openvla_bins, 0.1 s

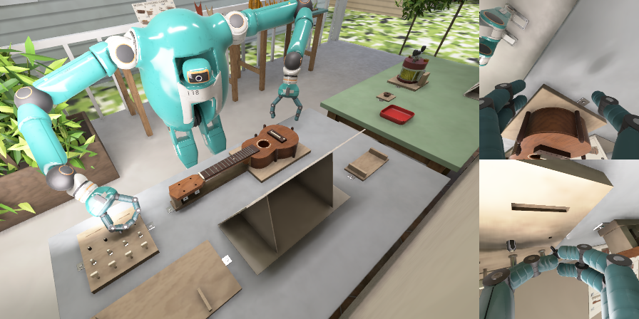R -316 187 710, 77 58 25, 44 -78 45, 0, tips 0 -10 129, 12 7 131, -12 4 129. L 209 -200 1067, -5 89 46, 95 18 -24, 89, tips 0 54 145, 12 -53 147, -12 -53 147. Base. Camera 646, -3 -73 -68

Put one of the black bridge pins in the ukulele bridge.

128 128 128 128 128 127 0 128 128 128 128 128 128 128 128 128 128 128 128 128 128 128 181 128 128 128 128 128 128 128 128 128 128 128 128
